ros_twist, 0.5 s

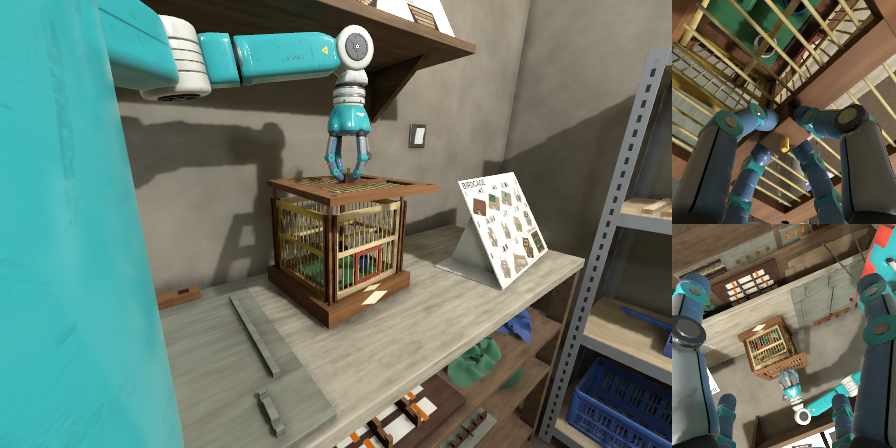R 371 -202 434, -15 62 -77, -39 68 62, 126, tips 0 -73 123, 72 0 123, 0 72 123, -72 0 123. L 462 504 301, 0 0 -100, 100 -2 0, 25, tips 0 19 122, 15 0 122, 0 -19 123, -16 0 123. Base. Head 55 16. Camera 132 77 354, 55 79 -28, 82 -57 0

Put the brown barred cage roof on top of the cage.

right_twist: {linear: {x: -0.002, y: 0.000, z: 0.001}, angular: {x: 0.00, y: 0.00, z: 0.00}}
right_gripper: {position: 0.126}
right_thumb: {thumb_x: 0.000, thumb_y: 0.000, thumb_z: 0.000}
right_index: {index_x: 0.000, index_y: 0.000, index_z: 0.000}
right_middle: {middle_x: 0.000, middle_y: 0.000, middle_z: 0.000}
right_ring: {ring_x: 0.000, ring_y: 0.000, ring_z: 0.000}
left_twist: {linear: {x: -0.002, y: 0.000, z: 0.001}, angular: {x: 0.00, y: 0.00, z: 0.00}}
left_gripper: {position: 0.011}
left_thumb: {thumb_x: 0.000, thumb_y: -0.001, thumb_z: -0.003}
left_index: {index_x: 0.000, index_y: 0.000, index_z: 0.002}
left_middle: {middle_x: 0.000, middle_y: 0.000, middle_z: -0.002}
left_ring: {ring_x: 0.000, ring_y: 0.000, ring_z: 0.000}
cmd_vel: {linear: {x: 0.079, y: 0.000}, angular: {z: 0.000}}
head: {pan: 0.00, tilt: 0.00}
